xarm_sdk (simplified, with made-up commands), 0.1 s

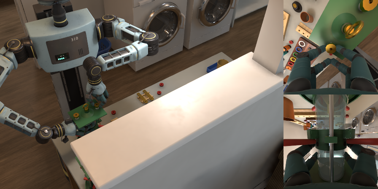R 414 -31 155, -16 95 -27, -99 -17 0, 67, tips 19 -41 130, 19 43 131, -19 39 131, -19 -37 131. L 390 40 241, 0 0 -100, -70 -72 0, 19, tips 19 18 130, 19 -17 130, -19 -5 126, -19 6 126. Base. Camera 1428 -197 1343, -64 29 -71, 42 91 -2
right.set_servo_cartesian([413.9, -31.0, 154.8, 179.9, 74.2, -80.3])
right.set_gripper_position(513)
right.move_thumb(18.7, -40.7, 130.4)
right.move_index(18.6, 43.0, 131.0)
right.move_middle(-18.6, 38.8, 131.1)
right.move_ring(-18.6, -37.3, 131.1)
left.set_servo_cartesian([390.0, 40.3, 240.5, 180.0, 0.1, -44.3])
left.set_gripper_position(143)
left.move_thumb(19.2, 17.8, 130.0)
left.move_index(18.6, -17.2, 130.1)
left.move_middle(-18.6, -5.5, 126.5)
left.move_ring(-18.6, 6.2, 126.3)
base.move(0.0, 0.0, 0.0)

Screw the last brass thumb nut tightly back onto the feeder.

right.set_servo_cartesian([413.6, -30.8, 155.2, 179.9, 74.3, -80.2])
right.set_gripper_position(401)
right.move_thumb(18.7, -9.0, 122.8)
right.move_index(25.6, -7.1, 114.0)
right.move_middle(-11.6, -8.2, 113.2)
right.move_ring(-11.6, 7.6, 114.1)
left.set_servo_cartesian([401.1, 46.5, 241.0, 179.9, 0.1, -80.8])
left.set_gripper_position(29)
left.move_thumb(18.1, 2.3, 124.3)
left.move_index(18.6, 5.6, 120.2)
left.move_middle(-18.6, 6.6, 120.1)
left.move_ring(-18.6, -4.8, 121.3)
base.move(0.0, 0.1, 0.0)
